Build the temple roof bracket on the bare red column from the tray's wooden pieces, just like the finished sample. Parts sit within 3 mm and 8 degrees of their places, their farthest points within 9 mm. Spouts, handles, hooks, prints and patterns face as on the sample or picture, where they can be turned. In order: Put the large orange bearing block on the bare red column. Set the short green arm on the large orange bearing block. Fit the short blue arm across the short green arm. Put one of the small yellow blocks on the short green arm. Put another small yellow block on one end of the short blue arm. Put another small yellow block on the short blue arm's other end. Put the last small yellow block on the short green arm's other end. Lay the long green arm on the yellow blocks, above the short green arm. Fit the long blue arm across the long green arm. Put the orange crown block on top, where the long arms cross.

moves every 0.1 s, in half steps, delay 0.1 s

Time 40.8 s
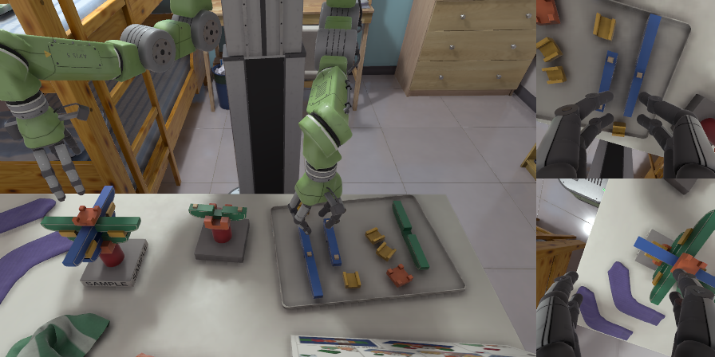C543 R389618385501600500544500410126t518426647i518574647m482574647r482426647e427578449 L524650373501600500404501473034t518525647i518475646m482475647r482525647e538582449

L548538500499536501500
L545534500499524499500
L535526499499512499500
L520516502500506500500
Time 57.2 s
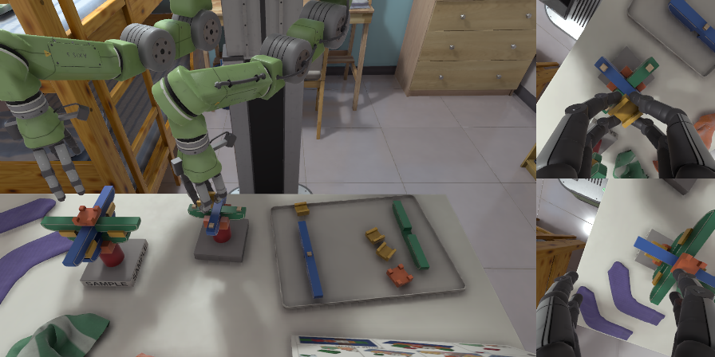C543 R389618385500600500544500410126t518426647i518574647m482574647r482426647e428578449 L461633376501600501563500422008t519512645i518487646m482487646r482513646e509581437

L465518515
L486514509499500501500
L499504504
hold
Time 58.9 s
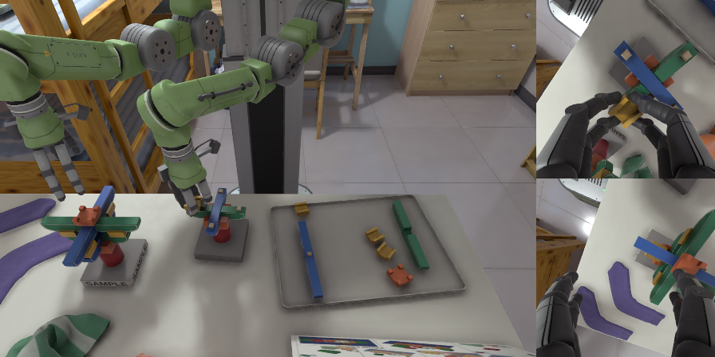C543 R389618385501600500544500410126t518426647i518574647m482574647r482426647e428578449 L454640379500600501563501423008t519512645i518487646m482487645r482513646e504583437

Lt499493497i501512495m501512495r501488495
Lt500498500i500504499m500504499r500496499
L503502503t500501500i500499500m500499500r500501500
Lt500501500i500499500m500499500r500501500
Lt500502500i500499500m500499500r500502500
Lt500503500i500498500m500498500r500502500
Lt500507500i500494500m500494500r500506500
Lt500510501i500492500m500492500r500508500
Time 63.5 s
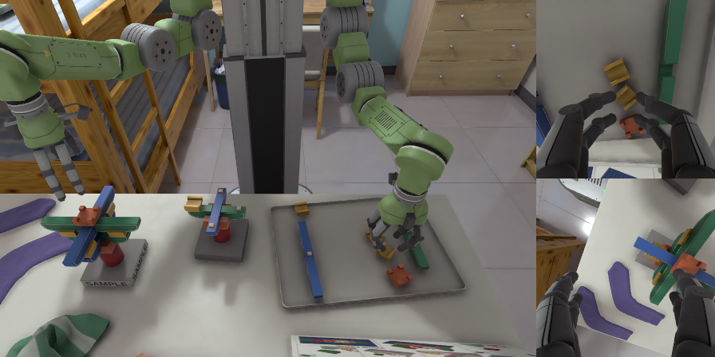C543 R389618385501600500544500410126t518426647i518574647m482574647r482426647e427577449 L566659365500600500600500498025t518521647i518479647m482479647r482521647e554600442

L501546501
L501552501
L501542501t500497500i500503500m500503500r500496500
L500524503t500494500i500509500m500509500r500494500
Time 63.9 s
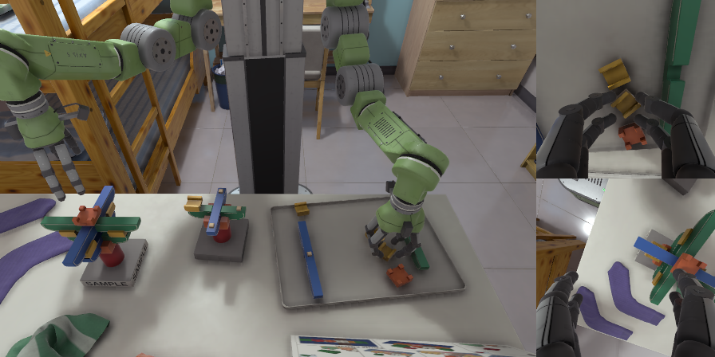C543 R389618385501600500544500410126t518426647i518574647m482574647r482426647e427577449 L566666365500600500600500499025t518521647i518479647m482479647r482521647e554601441

L500510503i500505500m500505500
Lt500494500i500506500m500506500r500494500
Lt500499500i500505500m500505500r500494500
Lt500496499i500506498m500506498r500495498
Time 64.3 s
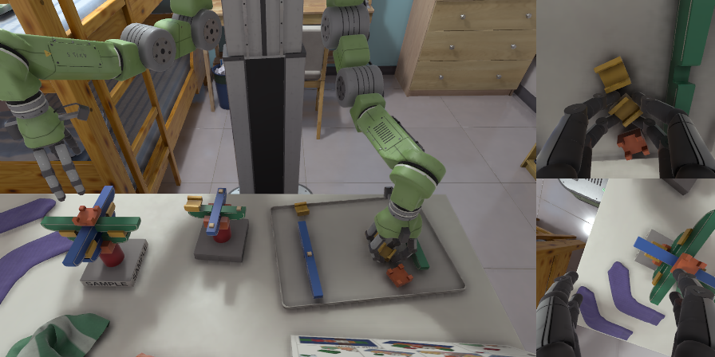C543 R389618385501600500544500410126t518426647i518574647m482574647r482426647e427577449 L566670365500600500600500499015t518515647i518485647m482485647r482516647e554602441

Lt500492496i500513494m500513494r500489494
Lt500488494i500516492m500516492r500485492
Lt500491496i500512495m500512495r500488495
hold
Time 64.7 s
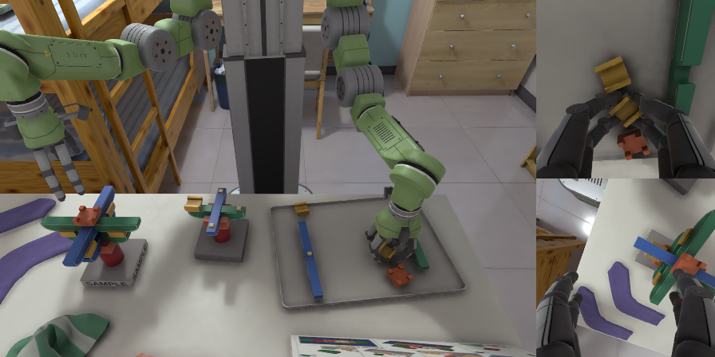C543 R389618385501600500544500410126t518426647i518574647m482574647r482426647e427577449 L566670365500600500600500499010t519514646i518488646m482488646r482514646e554602441

Lm500510496
L500494503
L500474503
L497450503
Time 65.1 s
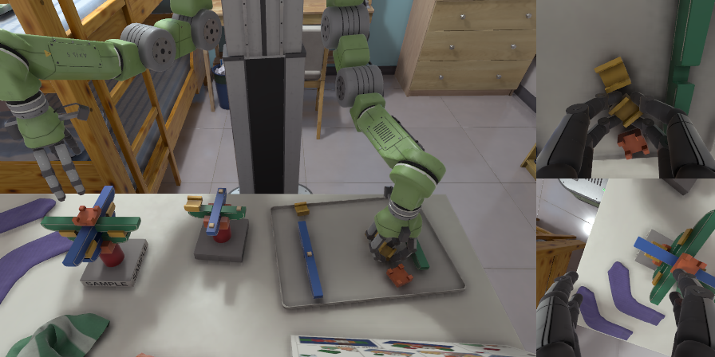C543 R389618385501600500544500410126t518426647i518574647m482574647r482426647e427577449 L566669365500600500600500499010t519513646i518488646m482488646r482514646e554602441

L477430501500498500500
L453424501500496500500t500491497i500513495m500512495r500486495
L428432500500492500500t500490496i500515494m500514494r500485494
L411446501503486500500t500488495i500516493m500516493r500483493
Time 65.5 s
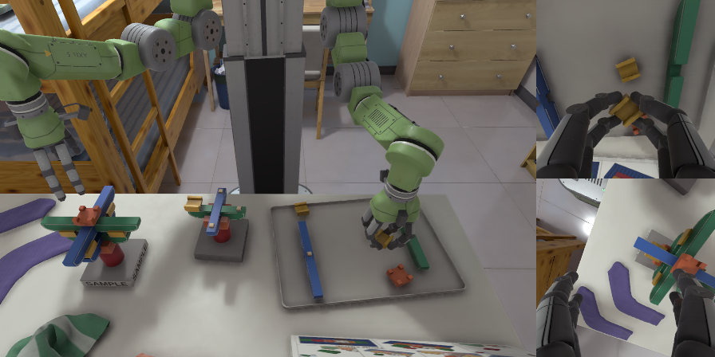C543 R389618385500600500544500410126t518426647i518574647m482574647r482426647e427577449 L560655365500600499600500501010t519513646i518488646m482488646r482514646e552600442

L401456500503480500500
L398460501501476501500t499489495
L398462501501476501500i500517492
L401460500500476500500
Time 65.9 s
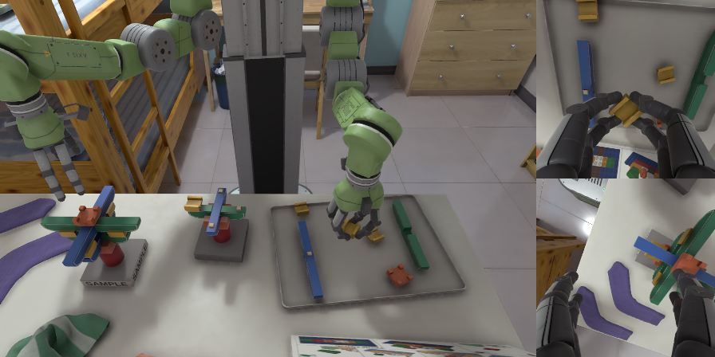C543 R389618385501600500544500410126t518426647i518574647m482574647r482426647e427577449 L539646365501600500599499515009t519513646i518488646m482488646r482513646e544598441

L401462500500476500500
L400462502500474503500
L400462502500474503500
L401462500501476501500
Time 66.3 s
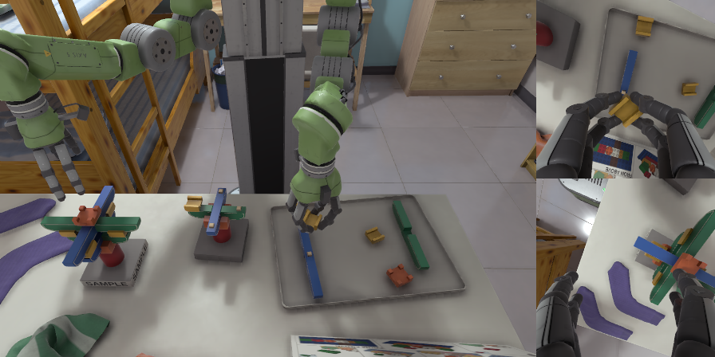C543 R389618385500600500544500410126t518426647i518574647m482574647r482426647e427577449 L517638365500600500594500533009t519513646i518488646m482488646r482513646e536594438

L401464500501478501500
L398466501500476500500
L398470501500476500500
L397474502499476501500
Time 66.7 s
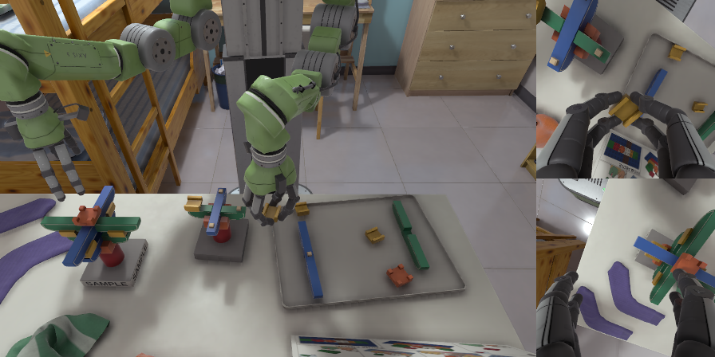C543 R389618385500600500544500410126t518426647i518574647m482574647r482426647e427577449 L496631365501600501587499549009t519513646i518488646m482488646r482513646e525589434

L397482502500478503500
L397492502500482503500
L406506500499488501500
L424520502
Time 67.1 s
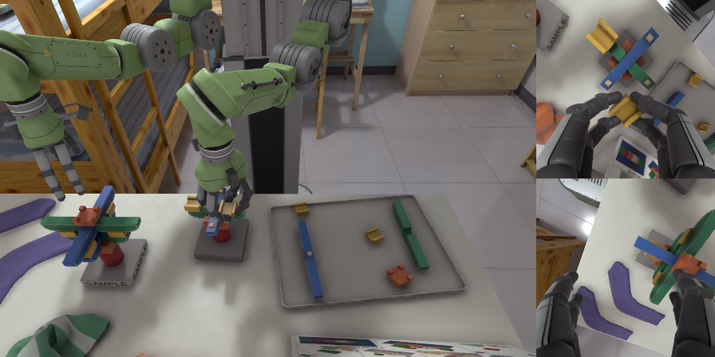C543 R389618385500600500544500410126t518426647i518574647m482574647r482426647e428577449 L473629365500600502579499561009t519513646i518488646m482488646r482513646e513583429

L458530503
L486534504
L501524501
hold
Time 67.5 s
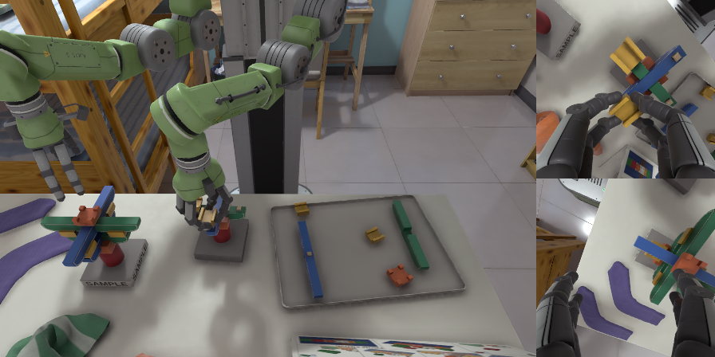C543 R389618385501600500544500410126t518426647i518574647m482574647r482426647e428577449 L465635365500600502578499562009t519513646i518488646m482488646r482513646e507581428

L504498501
hold
hold
hold
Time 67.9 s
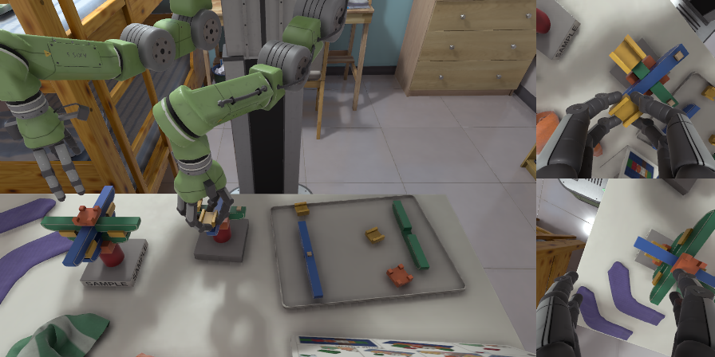C543 R389618385501600500544500410126t518426647i518574647m482574647r482426647e428577449 L465635365500600501578500562009t519513646i518488646m482488646r482513646e508582429

L504498504
hold
L504498504i501516493m501516493r501484493
hold
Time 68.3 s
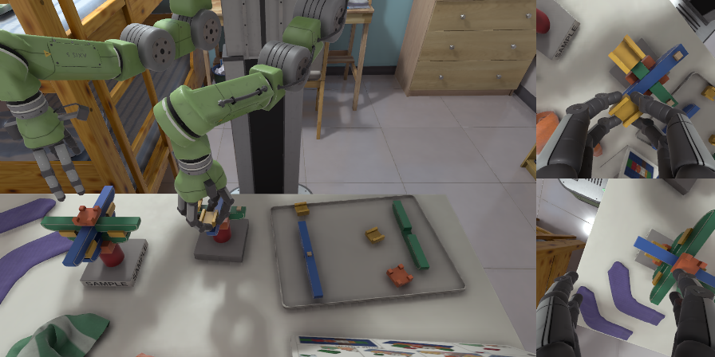C543 R389618385501600500544500410126t518426647i518574647m482574647r482426647e428577449 L465635365500600501578500562009t519513646i518488646m482488646r482513646e508582429

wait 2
L503504503
L504508501
L504510501
L503512503t499489495i501516493m501516493r501484493
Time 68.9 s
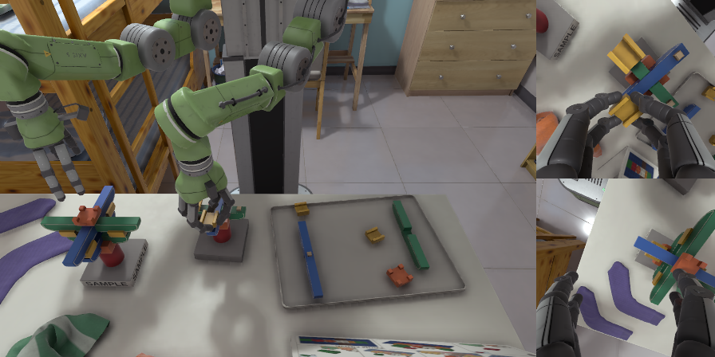C543 R389618385501600500544500410126t518426647i518574647m482574647r482426647e428577449 L466636365500600501578499562009t519513646i518488646m482488646r482513646e508583429

L502512504i501516493m501516493r501484493
L502510504i501516493m501516493r501484493
L503506503i501516493m501516493r501484493
Li501516493m501516493r501484493
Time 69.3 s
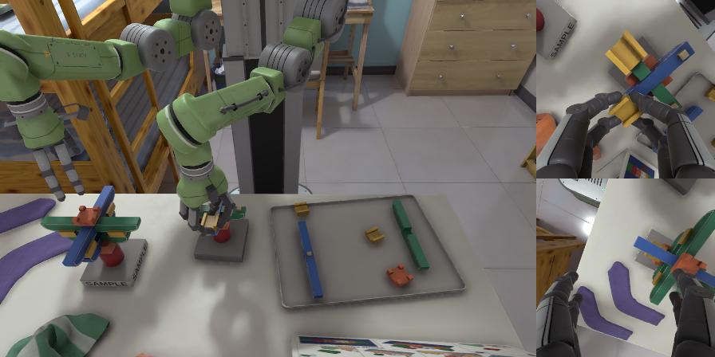C543 R389618385501600500544500410126t518426647i518574647m482574647r482426647e428577449 L466639365500600501578500562009t519513646i518488646m482488646r482513646e508583429

Li501516493m501516493r501484493
Li501516493m501516493r501484493
Lt499491496i501512495m501512495r501488495
L502500504t500497499i500504499m500504499r500496499
Lt500501500i500499500m500499500r500501500
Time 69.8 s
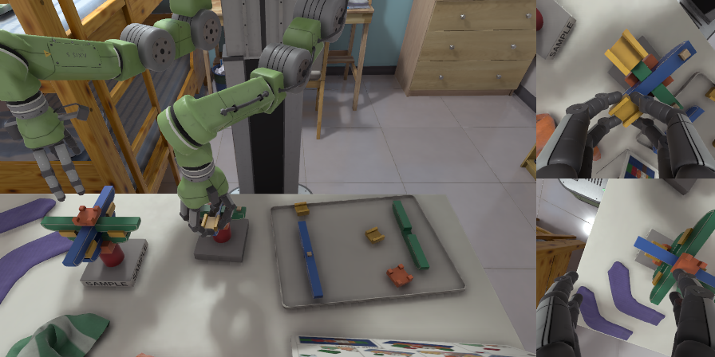C543 R389618385501600500544500410126t518426647i518574647m482574647r482426647e428577449 L466639365500600501578500562009t518513646i518488646m482488646r482513646e508583429

Lt500501500i500499500m500499500r500501500
Lt500502500i500499500m500499500r500502500
Lt500502500i500498500m500498500r500502500
Lt500506500i500494500m500494500r500506500
L503500503t500508500i500491500m500491500r500509500
Lt500509500m500491500r500507500
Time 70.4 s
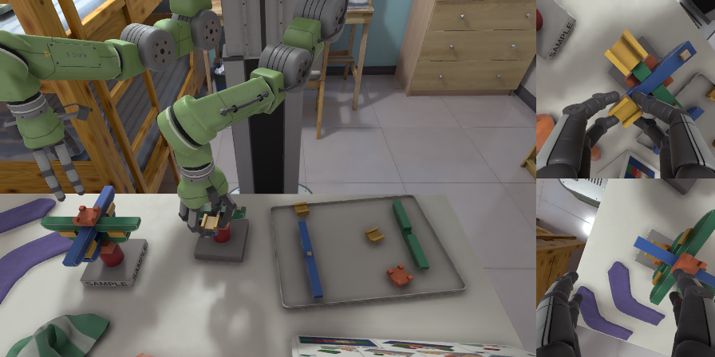C543 R389618385501600500544500410126t518426647i518574647m482574647r482426647e428577449 L466640365500600501578500562019t519517646i518482646m482483646r482518646e508584429

Lt500508500i500496500m500496500r500503500
L503494503t500507501i500498500m500498500r500501500
L503474503r500501500
L509450502t500500501
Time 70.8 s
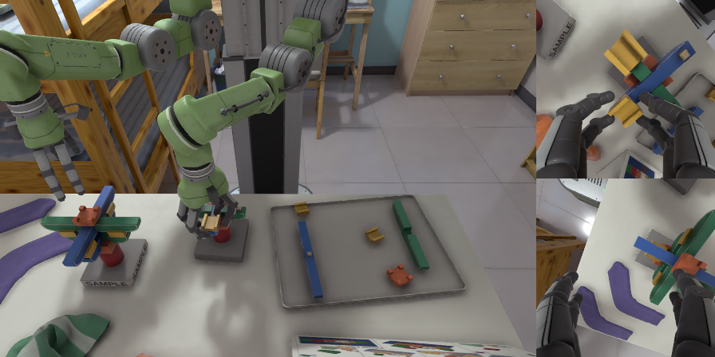C543 R389618385501600500544500410126t518426647i518574647m482574647r482426647e428577449 L466639365500600501578499562034t519527646i518477647m482476646r482523646e508584429

L537446506500504500500t500497500
L570458511500510500500
L596478515501518499500t500498500
L607496518501528499500
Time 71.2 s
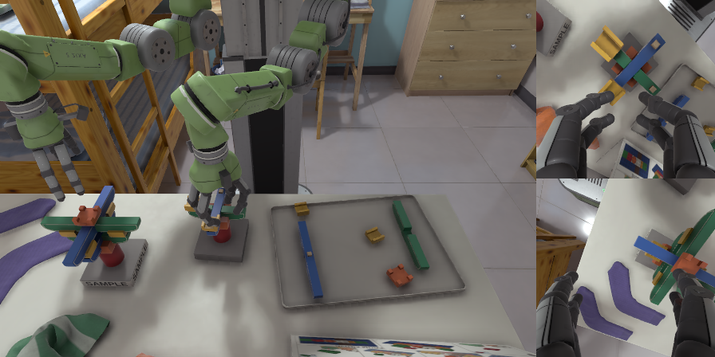C543 R389619385501600500544500410126t518426647i518574647m482574647r482426647e428577449 L475630366500600501581500558033t519525647i518476647m482476647r482524646e512585430

L610512517501534499500
L609522516500536500500
L607530515500536500500
L604534515501536499500
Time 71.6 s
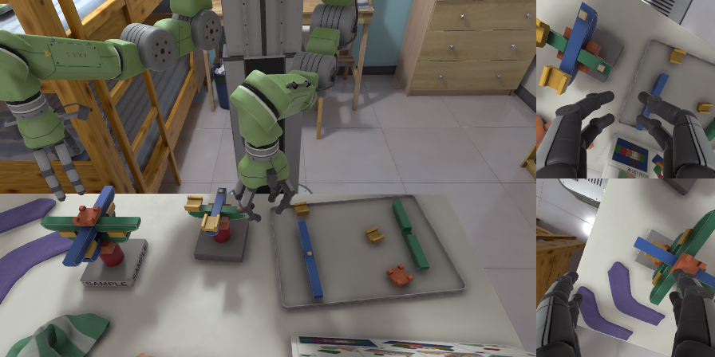C543 R389618385501600500544500410126t518426647i518574647m482574647r482426647e428577449 L498633369499600500593501537032t519524647i518476647m482476647r482524646e524591437

L603538516500536497500
L602540515500536497500
L602540515500536500500
L602540515500536500500
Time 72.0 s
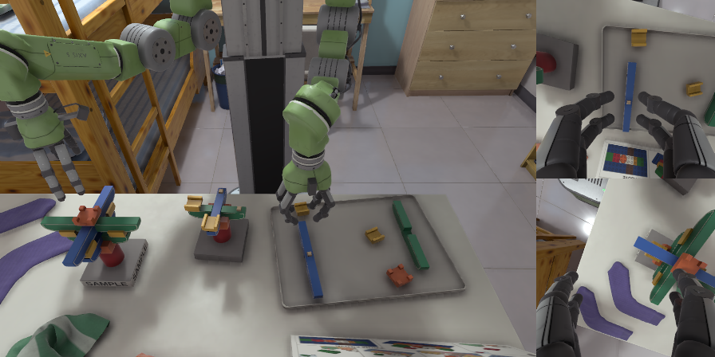C543 R389618385501600500544500410126t518426647i518574647m482574647r482426647e427577449 L519641371500600500599500512032t519524647i518476647m482476647r482524646e535597443

L602540515500536500500
L600540517499536499500
L600540517499534499500
L599540515499534499500
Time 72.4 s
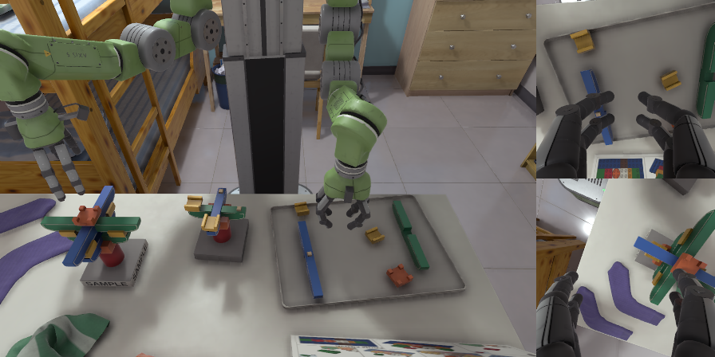C543 R389618385501600500544500410126t518426647i518574647m482574647r482426647e427577449 L540649374500600500599500486032t519524647i518476647m482476647r482524646e543602449

L593538513500528500500
L582532513501520499500
L563524510500510497500
L546518509499504499500
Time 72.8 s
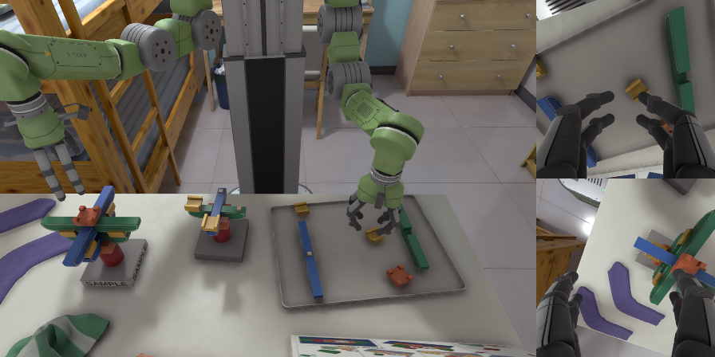C543 R389618385501600500544500410126t518426647i518574647m482574647r482426647e427577449 L558657376500600501595500468032t519524647i518476647m482476647r482524646e550604452

L524508506
hold
L501498501
hold
hold
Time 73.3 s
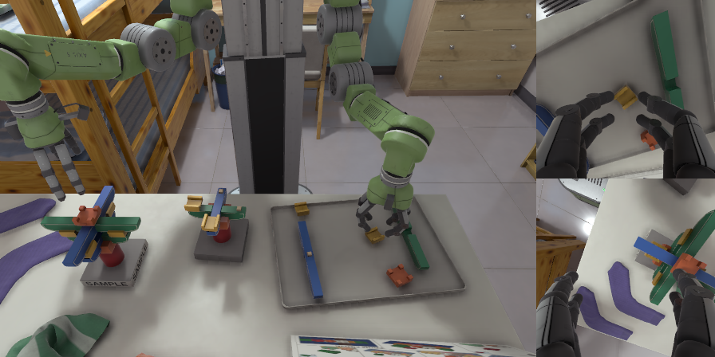C543 R389618385501600500544500410126t518426647i518574647m482574647r482426647e427577449 L563659377500600500594500467032t519524647i518476647m482476647r482524646e551605453

hold
L499500501
hold
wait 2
L500514503500502500500
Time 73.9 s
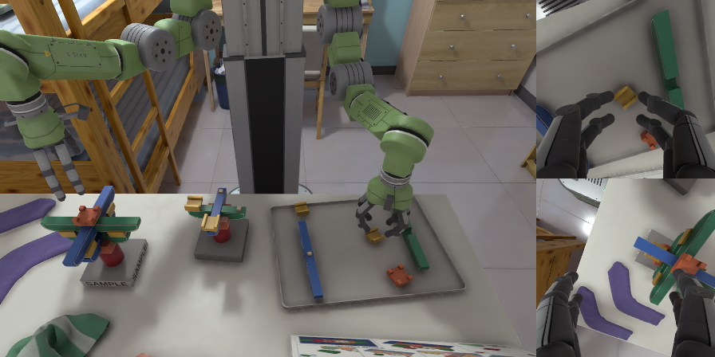C543 R389618385501600500544500410126t518426647i518574647m482574647r482426647e427577449 L562659377500600500594500467032t519524647i518476647m482476647r482524646e551605453

L500530503500504500500
L500540503500506500500
L501538501
L500532503
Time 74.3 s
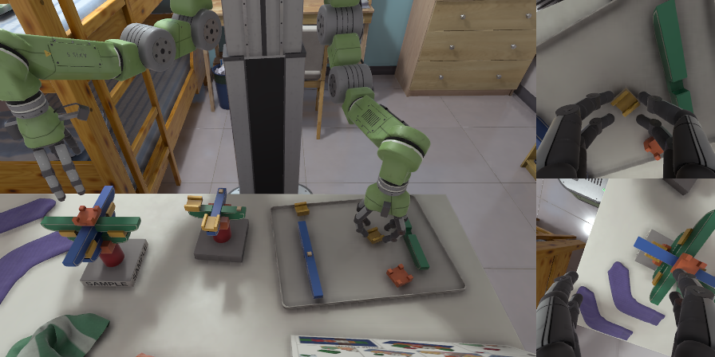C543 R389618385501600500544500410126t518426647i518574647m482574647r482426647e427577449 L562665377500600500593500464032t519524647i518476647m482476647r482524646e551607453

L500524503t500497500i500503500m500503500r500498500
L500514503t500491500i500508500m500508500r500492500
Lt500487500i500512500m500512500r500488500
Li500511500m500511500r500488500
